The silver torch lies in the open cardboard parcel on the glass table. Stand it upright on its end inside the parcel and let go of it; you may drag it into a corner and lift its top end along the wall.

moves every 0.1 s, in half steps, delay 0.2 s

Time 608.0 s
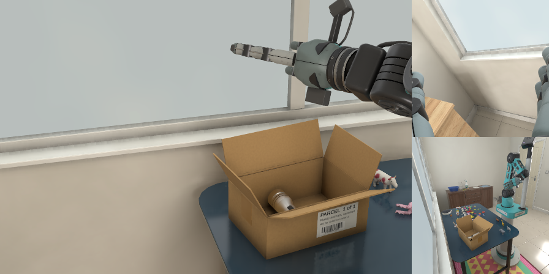C526 R527581486431507572569534563106t500436622i519562623m500562623r481562623

hold
Ri500502499r500502499
Ri500509496r500509496
Ri500512494r500512494
Ri500519488r500519488
Ri500515490r500515490
Ri500511492r500511492
Ri500506495r500506495
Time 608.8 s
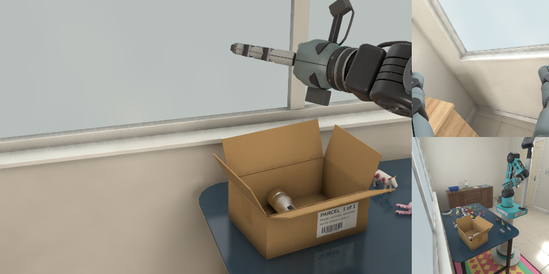C526 R527581486431507572569534563106t500436622i519581613m500562623r481581613

hold
hold
R502504506498500499500t500504500m500496500
R503512516494500494500t500507500m500493500
R503522530490502488500t500510500m500491500
R505532543485502484500t500511499m500490499
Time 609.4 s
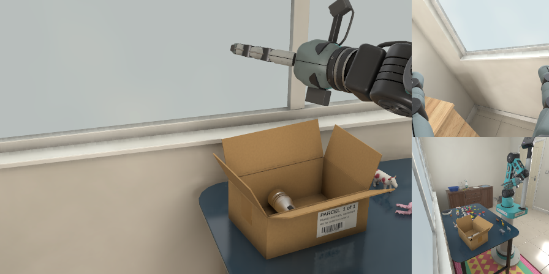C526 R527581487431509572570534563106t500438622i519586609m500560624r481586609

R508540554479500479500t500509499m500490499
R509546564475500474500t500508500m500489500
R508550569475500472500t500506500m500489500
R508552569475500472500t500506500m500489500
R508554569473500473500t500507500m500489500
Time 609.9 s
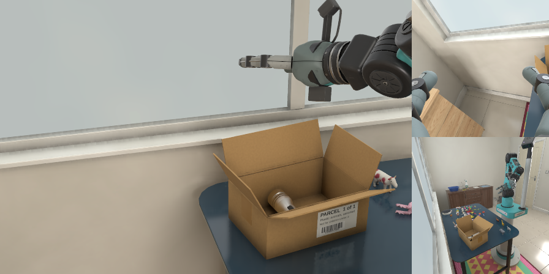C526 R529592501436534569577531556078t500451622i519586609m500544623r481586609

R509556570472502471500t500508500m500494500
R509558572474502470500t500508500m500495500
R509560572474502470500t500509500m500495500
R511560572475502472500t500508500
R511562570475502472500t500508500
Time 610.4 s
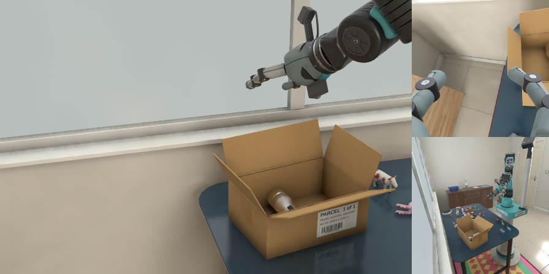C526 R532609521452567556585522547055t500462622i519586609m500531623r481586609

R511566572476502470500t500499499m500494499
R509570572476502470500t500508498i500498502m500483496r500498502
R511574572476502470500t500502499i500500499m500501500r500500499
R513576571476502470500t500503500
R515580569477502472500
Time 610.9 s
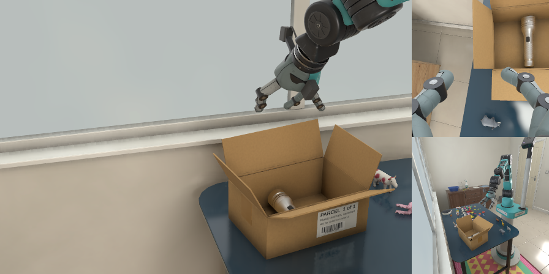C526 R535625537471587541590510543037t500468621i519585609m500520621r481585609

R516586566477502472500i500502498r500502498
R517592562479502471500i500502498r500502498
R517596555481504472500i500502498r500502498
R518592545484502476500
R518582530487502479500i500502498r500502498
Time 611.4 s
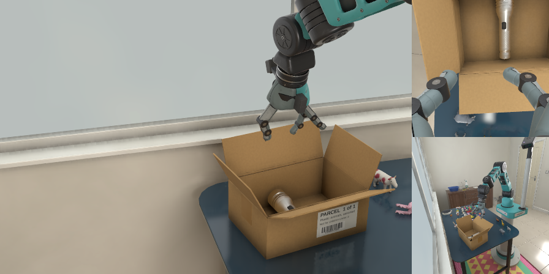C526 R541651556499598519592493540044t500470622i519583612m500529623r481583612

R515564516491502484500i500502498r500502498
R511546507493502492500i500504496r500504496
R505524503496500495500
R502508501
R500502500
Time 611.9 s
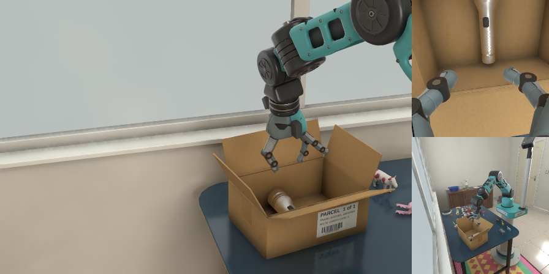C526 R544666560511599510591486539044t500470622i519581613m500529623r481581613

hold
hold
R502506499
R506516498
R511534497499500498500
R515550495496502495500
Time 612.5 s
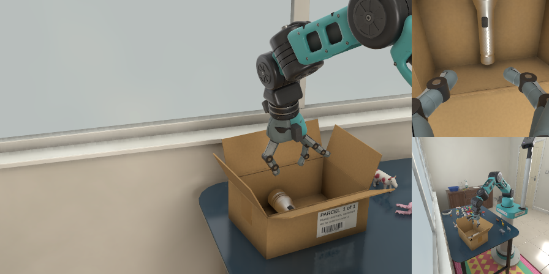C526 R545667560512599510590485540044t500470622i519582612m500529623r481582612

R520562496493502492500
R522570497492502488500
R522574497492502486500
R520574498492502488500
R516566499496502493500
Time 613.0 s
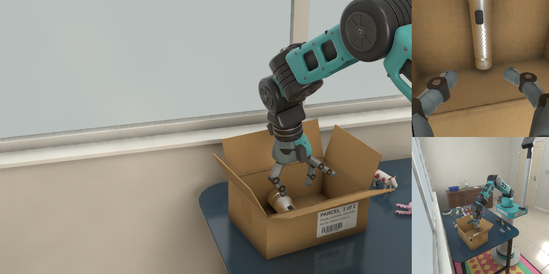C526 R549682559519598505590480539044t500470622i519582612m500529623r481582612

R515556500499500496500
R511544501
R508534500
R504518501
R502508499
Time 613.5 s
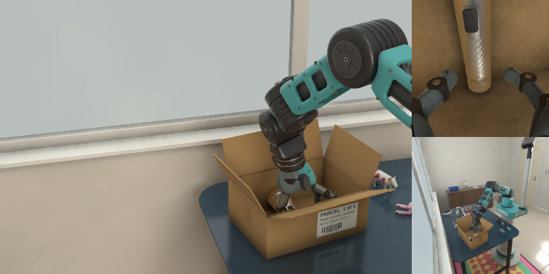C526 R553697559524597502589477540044t500470622i519582612m500529623r481582612

hold
hold
hold
R500502500
R500506500
R500510500
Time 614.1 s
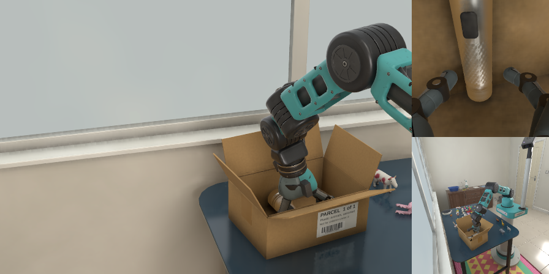C526 R554699559524597502589477540044t500470622i519582612m500529623r481582612

R500512500
R500512500
R500510500
R500510500
R500512500
